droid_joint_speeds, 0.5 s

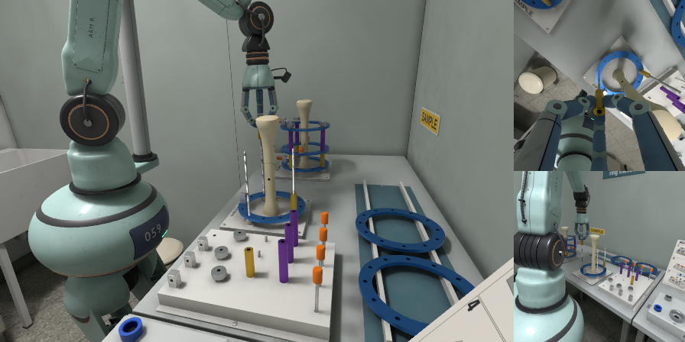R joints -32 6 114 -4 57 110, 339 208 221, -1 -1 -100, 25 -97 1, 10, tips 0 -13 145, 11 6 145, -11 7 145. Torso joints 313. Base. Camera 560 -535 349, -29 90 -33, 96 29 -6

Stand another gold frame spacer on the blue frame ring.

[0.00, 0.01, 0.02, 0.00, -0.03, 0.00, 1.00, 0.000, 0.000, 0.000, 0.000, 0.000, 0.000, 0.000, 0.000, 0.000, 0.000, 0.000, 0.000, 0.000]
